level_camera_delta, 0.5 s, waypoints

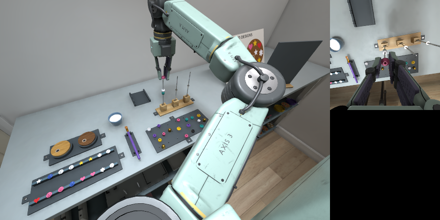R -9 306 521, 0 100 1, 95 0 31, 17. Base. Head -28 45. Camera 524, 0 71 71, 100 0 0

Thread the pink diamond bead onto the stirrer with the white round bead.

R499551500500500500494 B500500500
